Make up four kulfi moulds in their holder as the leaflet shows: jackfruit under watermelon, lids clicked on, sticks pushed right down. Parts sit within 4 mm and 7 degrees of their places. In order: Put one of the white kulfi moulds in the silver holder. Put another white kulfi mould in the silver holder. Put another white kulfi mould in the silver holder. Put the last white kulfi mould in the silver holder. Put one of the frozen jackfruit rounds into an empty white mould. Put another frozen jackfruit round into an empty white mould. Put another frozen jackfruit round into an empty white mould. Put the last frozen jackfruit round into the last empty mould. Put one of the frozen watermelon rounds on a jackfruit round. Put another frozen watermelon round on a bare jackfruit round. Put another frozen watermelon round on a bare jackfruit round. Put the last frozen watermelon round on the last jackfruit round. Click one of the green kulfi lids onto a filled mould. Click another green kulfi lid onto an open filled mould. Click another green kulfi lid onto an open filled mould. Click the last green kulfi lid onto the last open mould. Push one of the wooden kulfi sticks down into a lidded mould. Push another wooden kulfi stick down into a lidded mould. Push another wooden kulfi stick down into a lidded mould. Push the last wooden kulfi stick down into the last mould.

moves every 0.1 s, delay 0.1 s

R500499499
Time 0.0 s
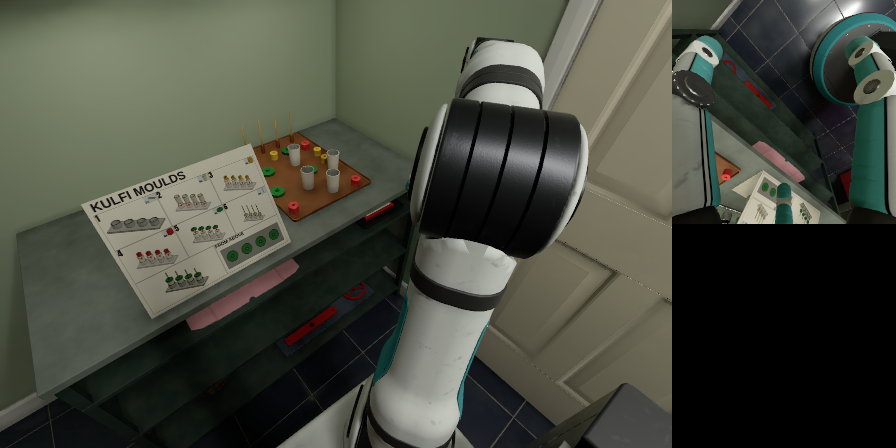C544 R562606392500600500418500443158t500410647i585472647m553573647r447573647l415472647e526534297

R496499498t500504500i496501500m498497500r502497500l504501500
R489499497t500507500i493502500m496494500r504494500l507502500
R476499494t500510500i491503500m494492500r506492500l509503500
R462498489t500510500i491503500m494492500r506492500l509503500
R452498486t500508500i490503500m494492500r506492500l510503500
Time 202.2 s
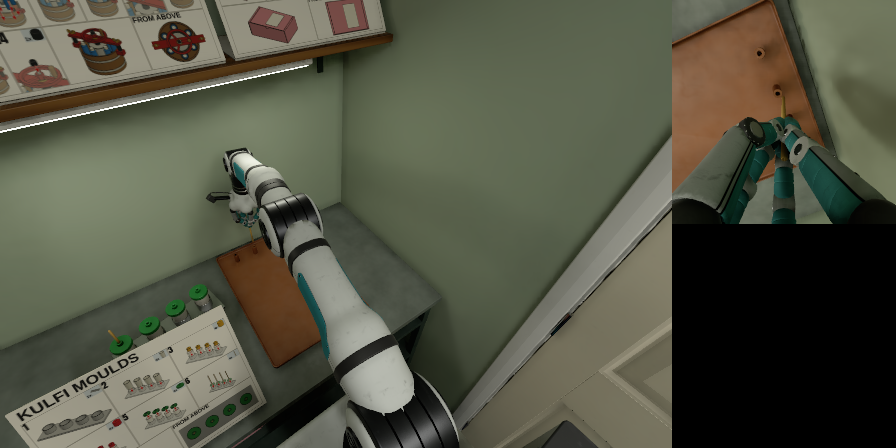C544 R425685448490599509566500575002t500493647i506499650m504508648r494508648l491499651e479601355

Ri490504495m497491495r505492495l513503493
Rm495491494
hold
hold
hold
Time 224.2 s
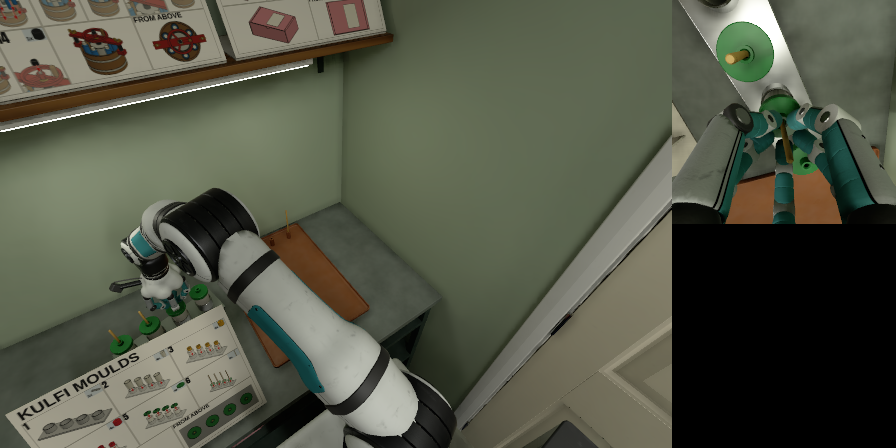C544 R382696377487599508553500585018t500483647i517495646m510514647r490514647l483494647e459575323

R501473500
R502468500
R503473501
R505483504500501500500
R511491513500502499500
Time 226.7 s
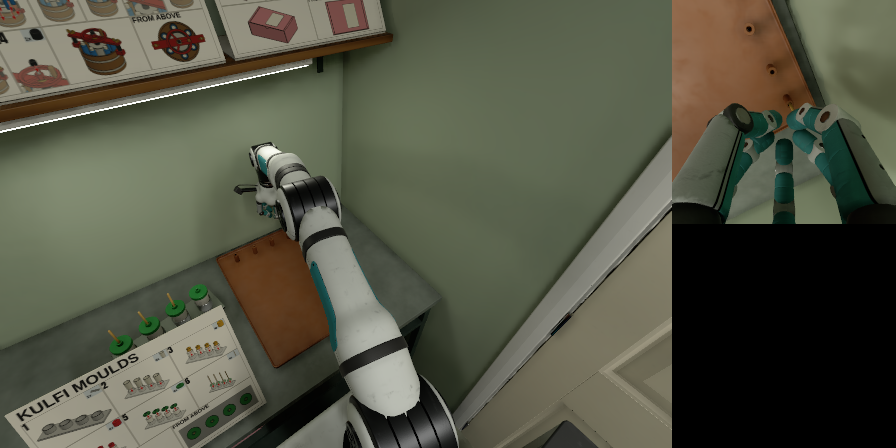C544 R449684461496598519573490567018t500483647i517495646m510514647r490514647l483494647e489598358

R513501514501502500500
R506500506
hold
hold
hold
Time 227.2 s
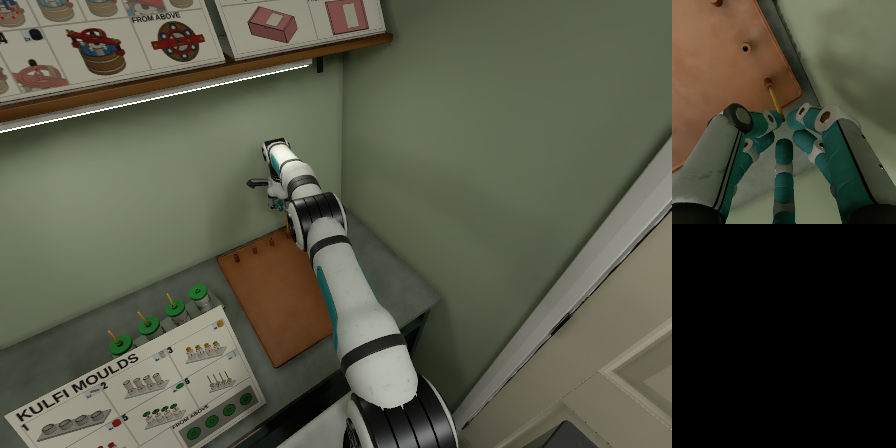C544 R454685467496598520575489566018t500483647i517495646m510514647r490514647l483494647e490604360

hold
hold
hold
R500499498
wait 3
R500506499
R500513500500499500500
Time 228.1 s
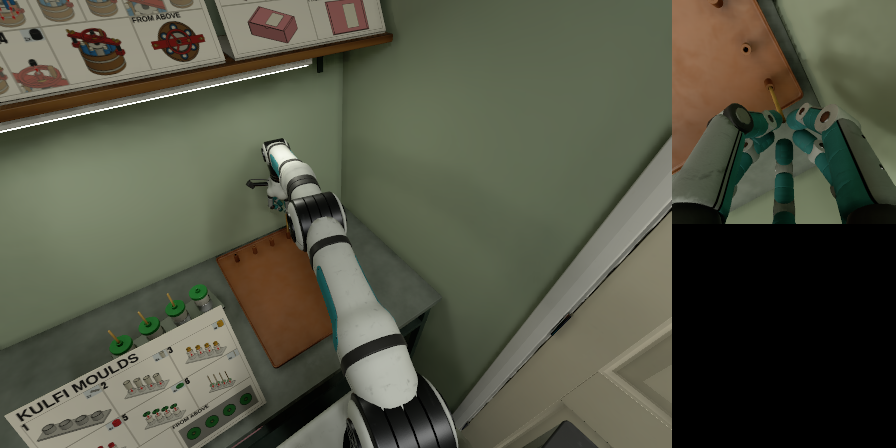C544 R453685467496598520574489566018t500483647i517495646m510514647r490514647l483494647e490605360

R499521500
R500524500
R500522499
R501515499
R501507499
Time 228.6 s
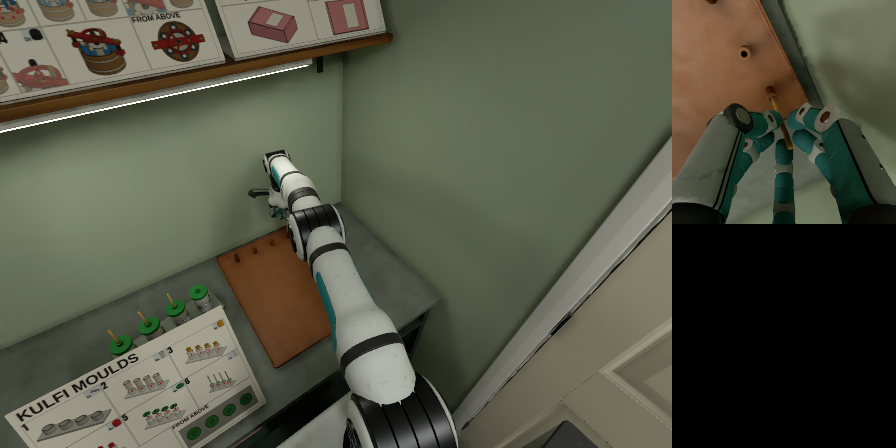C544 R453696468496598520574489567018t500483647i517495646m510514647r490514647l483494647e490613361

R501502498
hold
Rt500502500i499500501m499498500r501498500l503501500
Rt500505500i496501501m497495500r503495500l506502500
Rt500505500i495501500
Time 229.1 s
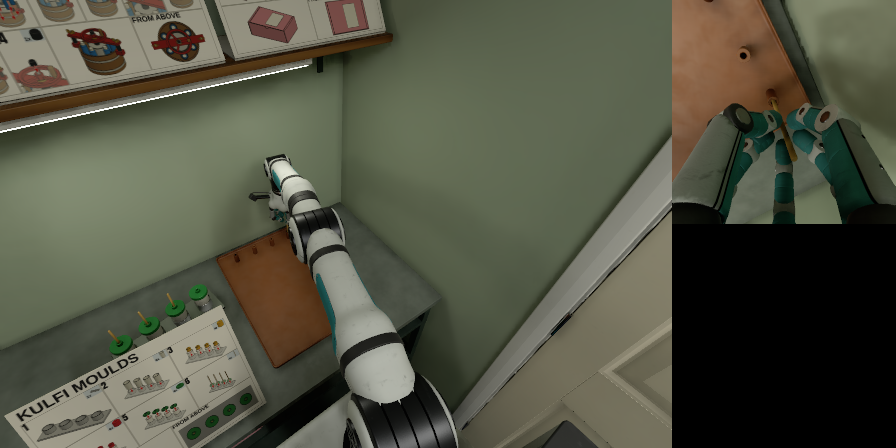C544 R453698468496598520574489566016t500484647i516495647m509513647r490513647l484495647e490615361

Rt500505499i494502499m497495499r504495499l506502499
Rt500505500i494502499m496495499r504495499l506502499
Rt500505500i494502500m496495500r504494500l507502500
Rt500506499i494502499m496494501r505493501l508503501
Rt500506499i491503501m495494501
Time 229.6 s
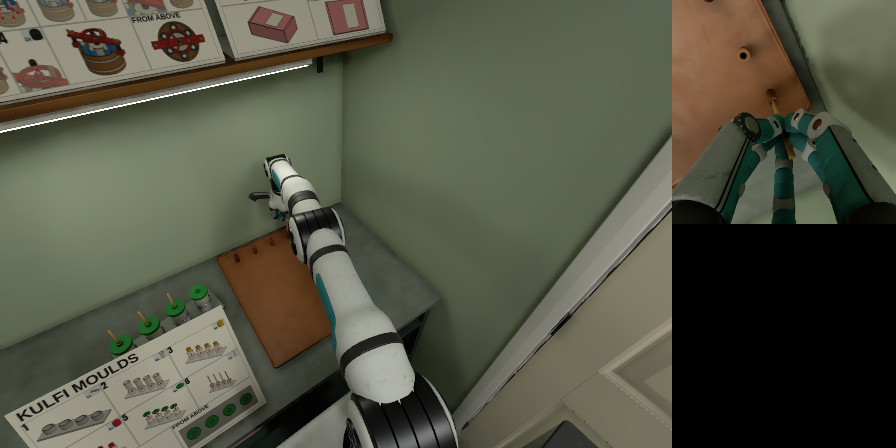C544 R453698468496598520574489567004t500490648i511497648m506509649r494508649l490497649e490615361

Rt500505497i493502496m496493495r504494494l507502494
Ri493502494m494492492r505492492l509502492
R501498499i494502493m495494492l507502493
R501492499i495502495r504494495l506502495
R501485498
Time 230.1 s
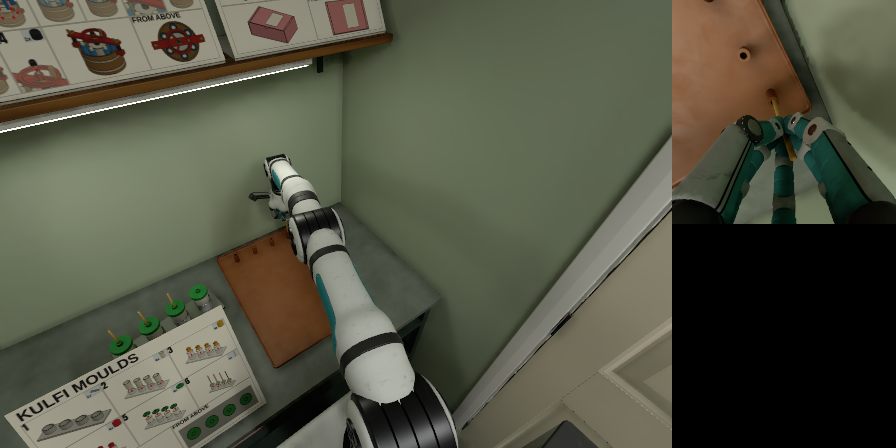C544 R453698468496598520574489567001t500492647i509497648m505507648r495507648l492497647e490614361

R501474498m495495496l505502497
R501468499
R501472499
R501481498
R500490498
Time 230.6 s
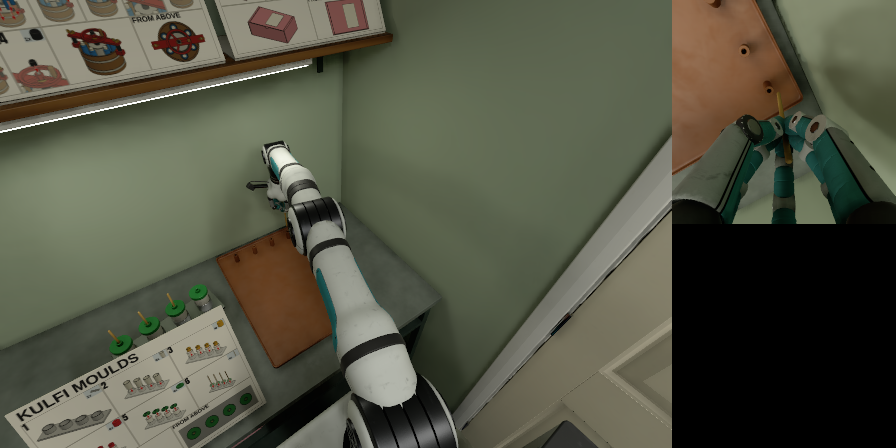C544 R453685468496598520574489567001t500492647i509498647m505508647r495507648l492497647e490606361

hold
R501499499
hold
R501498498
R497495493
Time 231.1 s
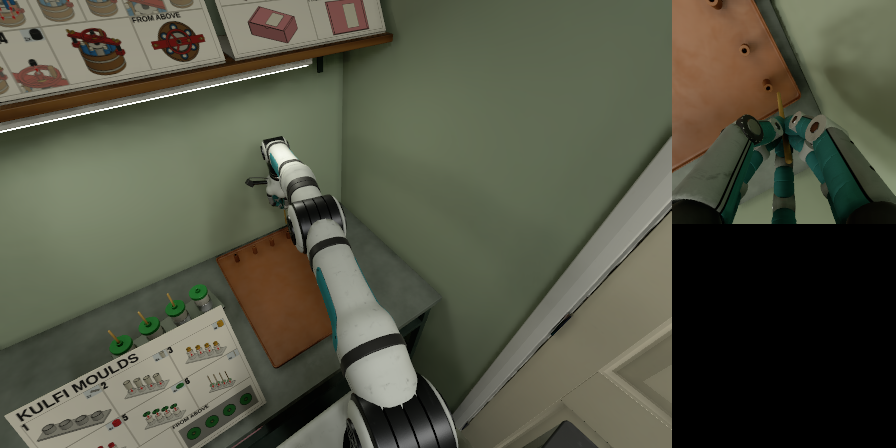C544 R453684468496598520574489567001t500492647i509498647m505508647r495507648l492497647e490606360

R492491487500499500500
R485485478499498499500
R478481469499498499500
R473479463499498499500
R471480459498497499500
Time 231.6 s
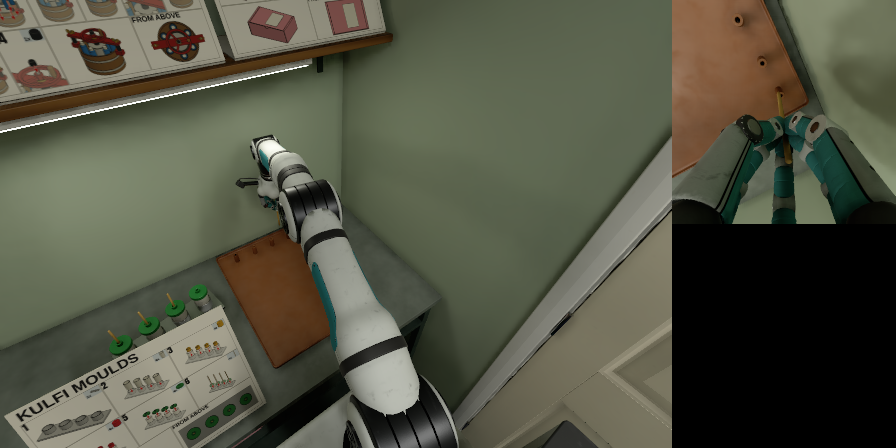C544 R445677457497598519572489568001t500492647i509498647m505508647r495507648l492497647e486587353

R469485458497497499500
R469490457498497500500
R469494457498497500500i495501498
R469495457498498499500
R468497457498498499500t500505497
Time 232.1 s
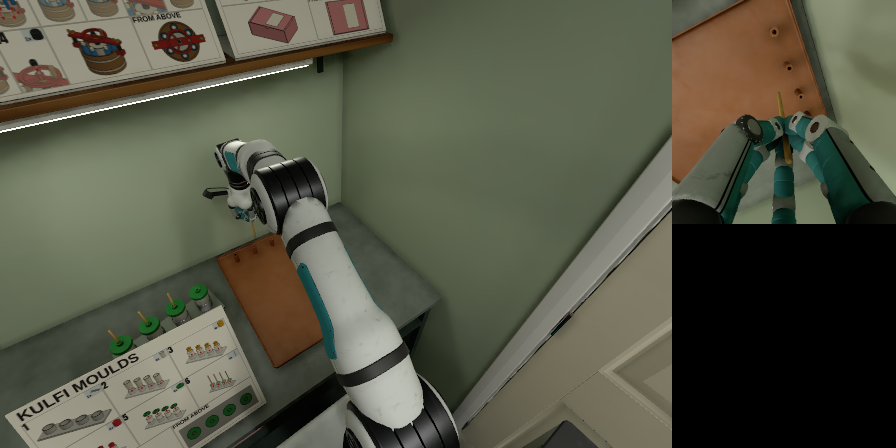C544 R427671434497599516568490573001t500492647i509498647m505508647r495507648l492497647e479573342

R468498457498497499500i495501497
R469500457497497499500
R469500457497497499500
R469501457498497500500
R469501457498497500500
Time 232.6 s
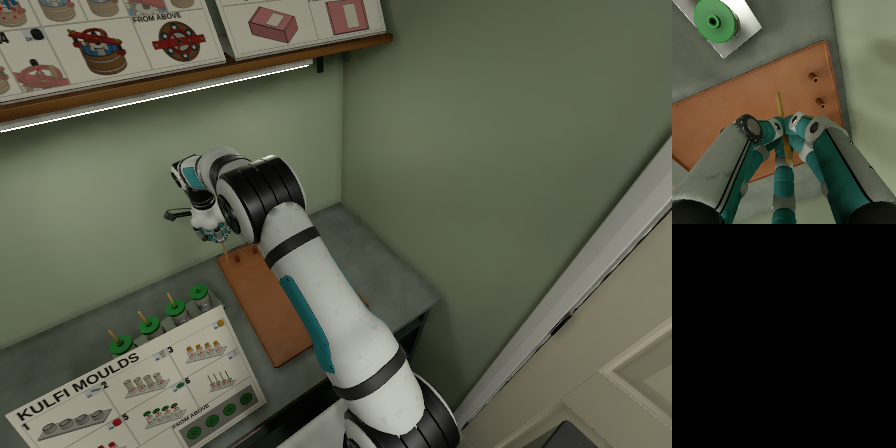C544 R411671413499599512564491576001t500492647i509498647m505508647r495507648l492497647e473569334

R471502459
R474503464498498499500
R481502473
R489501483499499500500
R496499493
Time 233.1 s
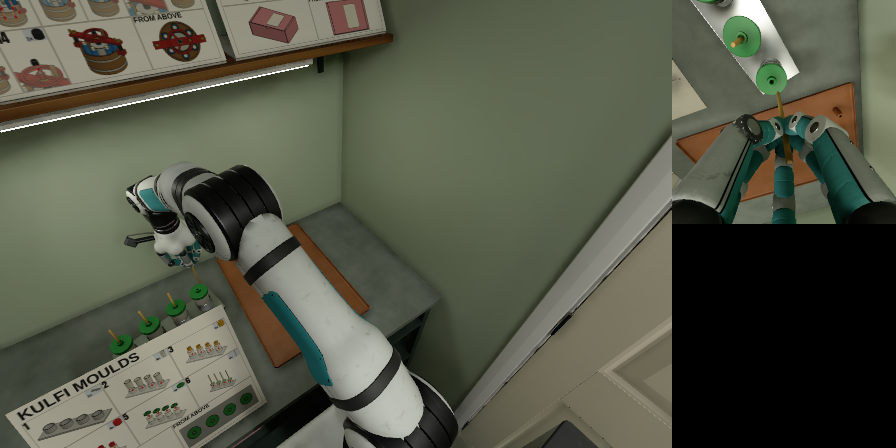C544 R396673393500600510561492579001t500492647i509498647m505508647r495507648l492497647e467568326

R500499498
hold
hold
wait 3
R503498501
hold
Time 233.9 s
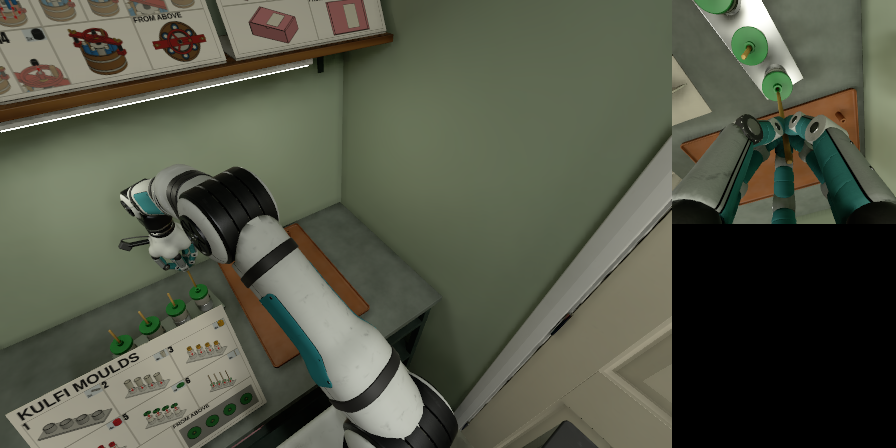C544 R394673391499600509561493579001t500492647i509498647m505508647r495507648l492497647e466568325

R502499500m495496497r504493496
hold
hold
R501501499500500501500
R501503499
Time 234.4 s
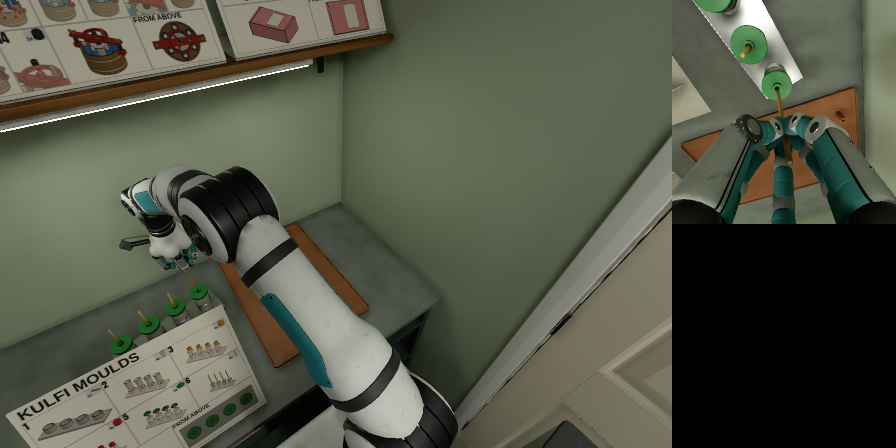C544 R395673391499600509561493579001t500492647i509498647m505508648r494507648l492497647e466568325

R502505499500500501500
R502505499
hold
hold
R501499499
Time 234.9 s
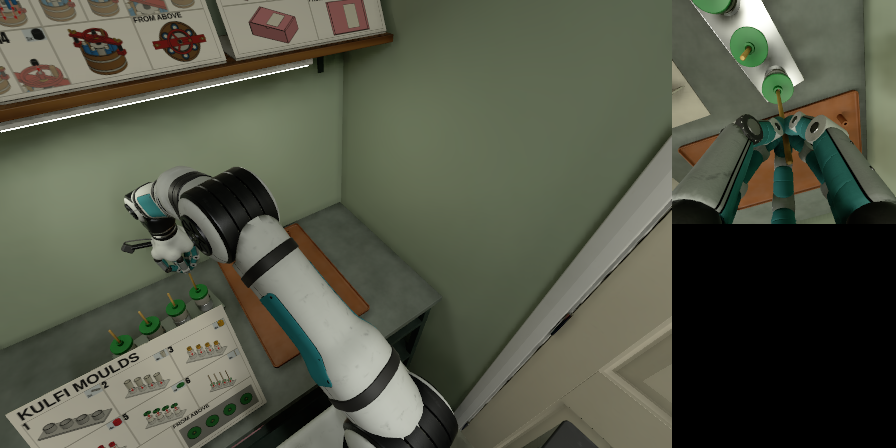C544 R395675391498600509561494579001t500492647i509498647m505508648r494507648l492497647e466568325

Rm495495496r506494495
R501499500
hold
R502498500
R502495500
R502493500
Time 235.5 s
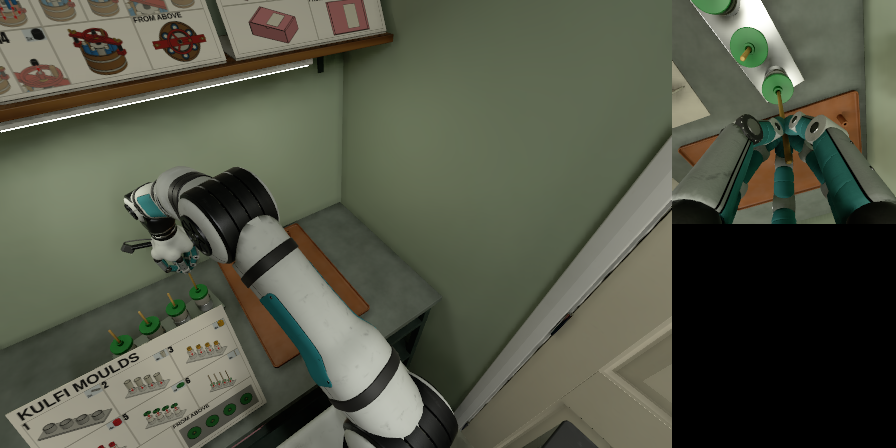C544 R395675391498600509561494579001t500492647i509498647m505508647r495507647l492497647e466568325

R501493499
R501495499
hold
hold
hold
R502501500
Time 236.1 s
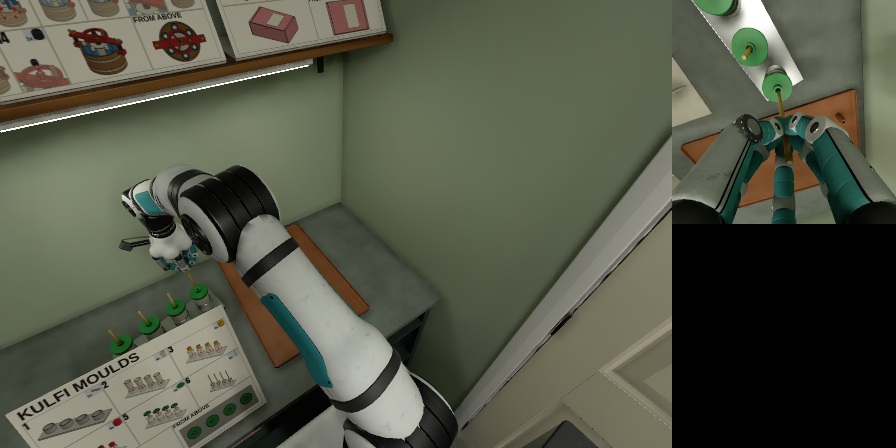C544 R394673391498600509561494579001t500492647i509498647m505508647r495507647l492497647e466568325

R502503500
R502504500
R502504500
hold
hold
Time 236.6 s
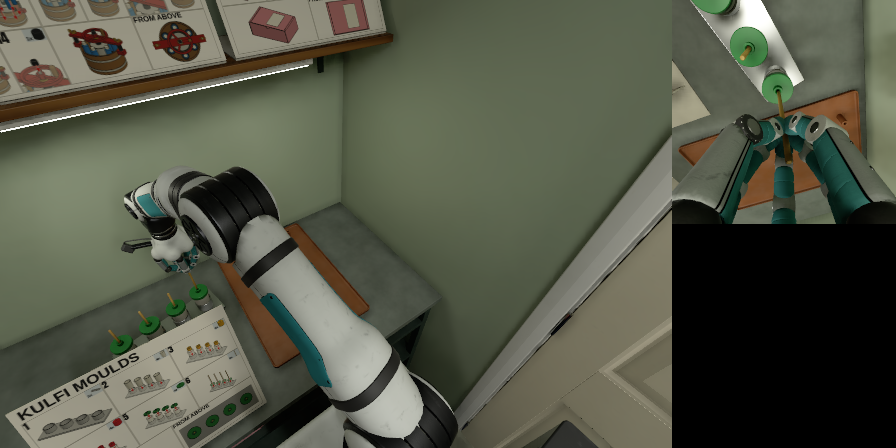C544 R395675391498600509561494579001t500492647i509498647m505508647r495507647l492497647e466568325

R501499500
hold
R502500500
R502504500
R502511500
R501520499
R501526499
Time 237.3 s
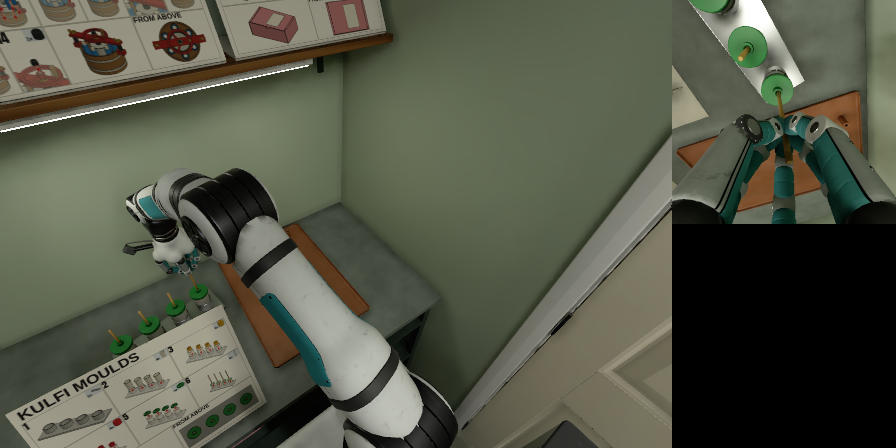C544 R395679391498600509561494579001t500492647i509498647m505508647r495507647l492497647e465571327

R501529500
R502527500
R502520500
R501513499
R501509500
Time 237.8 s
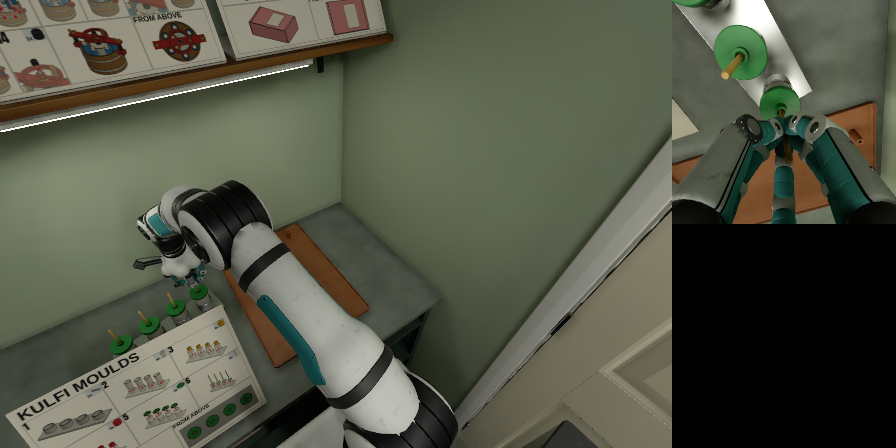C544 R395693391498600509561494579001t500492647i509498647m505508647r495507647l492497647e462577329

R502507500t500503498i496500498m497497498r504495497l504502498
R502503500t500501499i499500499m499499499r501498499l501501499
Rt500499500i501500500m500501500r500501500l499500500
hold
Rt500499500i501500500m500501500r500501500
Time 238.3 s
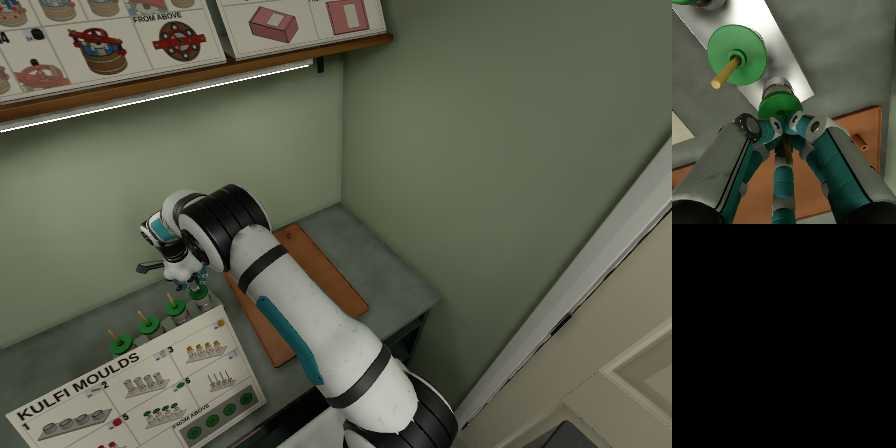C544 R395696391498600509561494579004t500491647i510497647m505509648r494508648l491497647e462578329

Rt500499500m501501500r499501500l499499500
Rt500497500i503499500m502502500r498502500l497499500
Rt500494500i506498500m505504499r495505499l493498500
Rt500494500m505504499r495505499l493498500
Ri503498500l495499500
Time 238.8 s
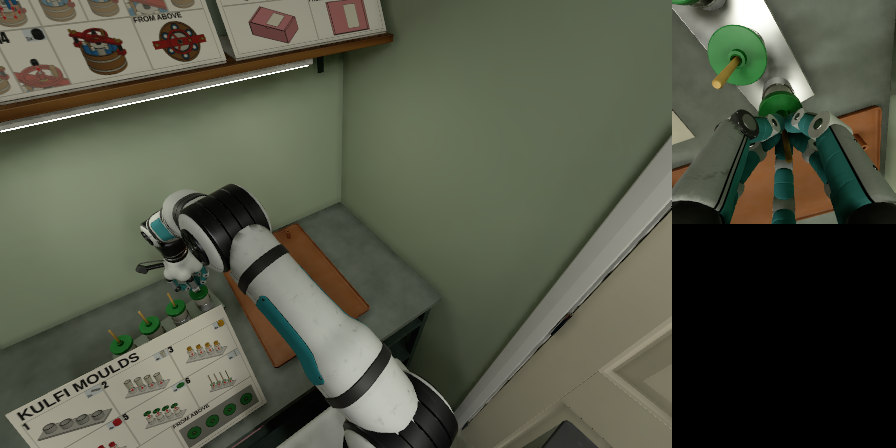C544 R395696391498600509561494579012t500486647i514496647m508512647r492511647l487496647e461578329

Rm501502500r499502500
hold
hold
hold
R501492499
R501483500
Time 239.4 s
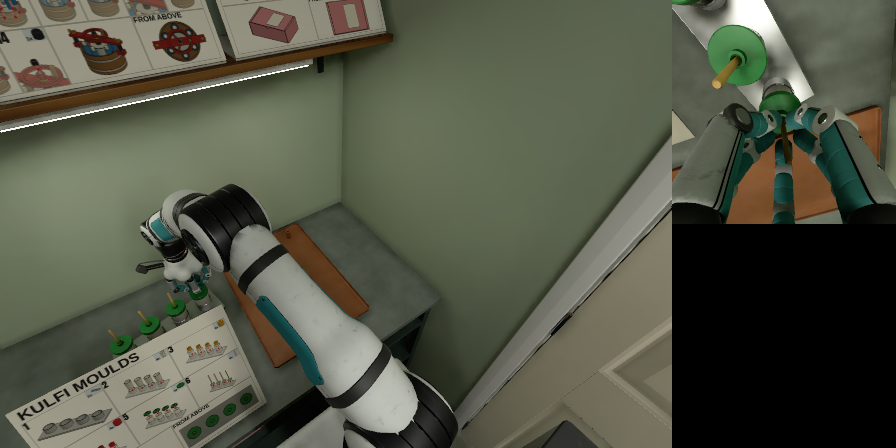C544 R395695391498600509561494579018t500483647i516495647m510514647r490514647l483495647e462577329

R503472500
R506465500t500499500i501500500r500501500
R515468500t500495500i505499500m503503500r498504500l496498500
R527477501t500492500i508498500m505506500r496506500l493497500
R541486503t500490500i510497500m506508500r494508500l490496500
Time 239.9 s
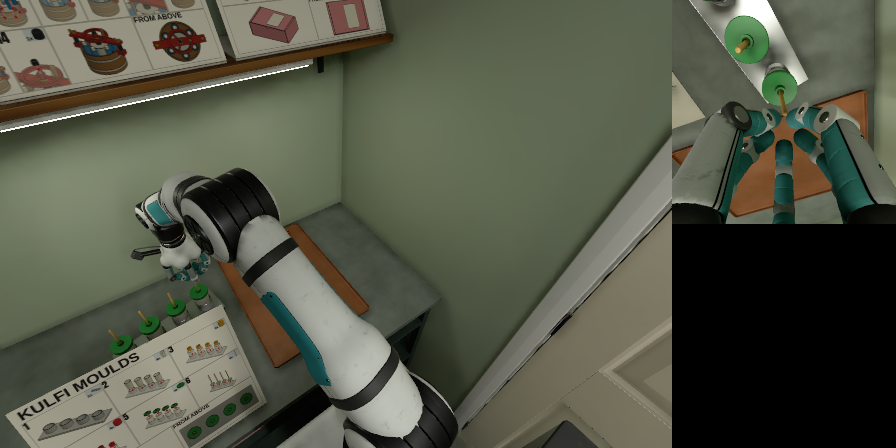C544 R401680392498600510561494579025t500479647i519494647m512516647r488517647l481494647e468567326

R551493503t500489500i511496500m507509500r493509500l489496500
R555497503t500489500i511496500m507510500r493510500l488496500
R555500503t500490500i511496500m506509500r493509500l489497500
R553503502i507498500
R548504502
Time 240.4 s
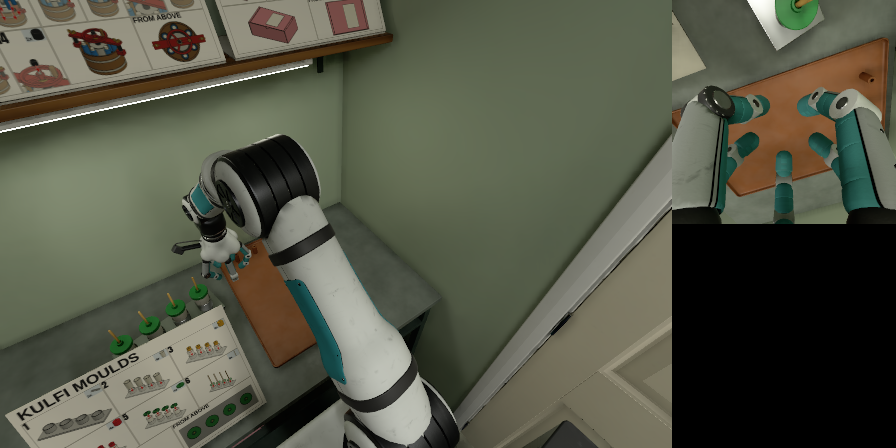C544 R429679393498600509561494579057t500463647i535489647m521529646r479529647l465489647e482555325

R535504501
R522503501m501501500
R511501501
hold
hold
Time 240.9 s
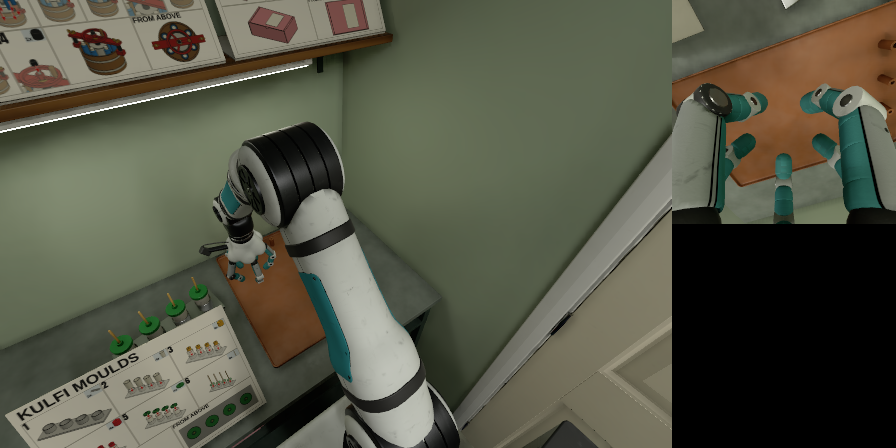C544 R439681394498600509561494579060t500462647i536488647m522531647r478530647l464488647e487553325

hold
hold
hold
hold
hold
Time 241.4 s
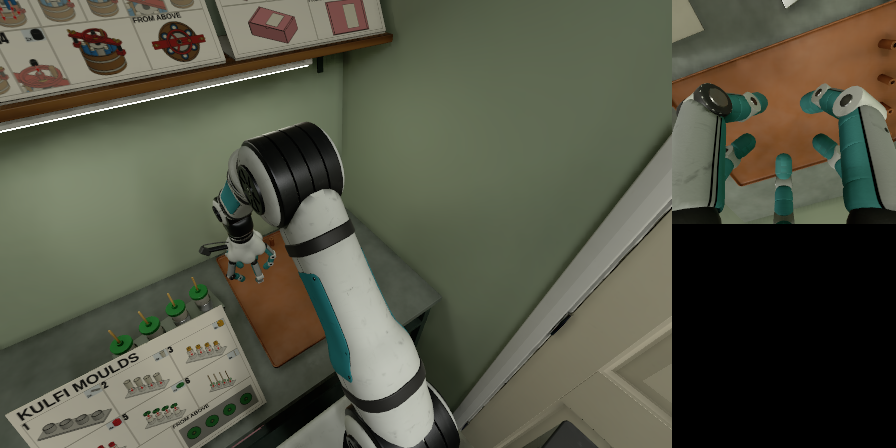C544 R439681394498600509561494579060t500462647i536488647m522531647r478530647l464488647e487553325

hold
hold
hold
hold
hold
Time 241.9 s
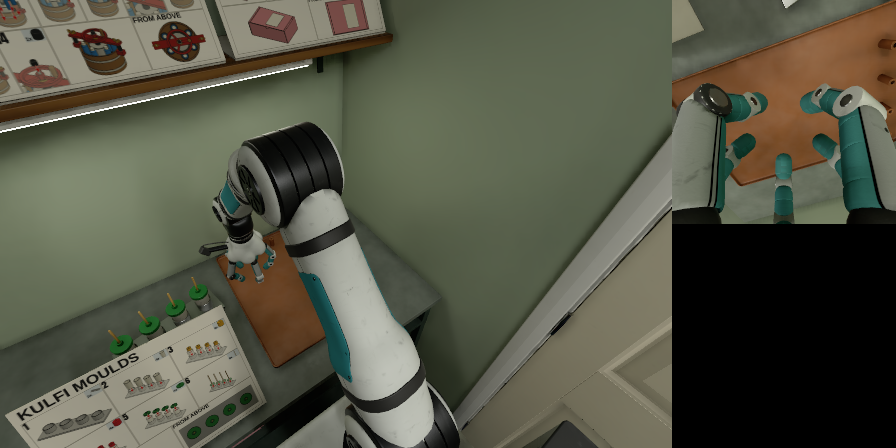C544 R439681394498600509561494579060t500462647i536488647m522531647r478530647l464488647e487553325

done
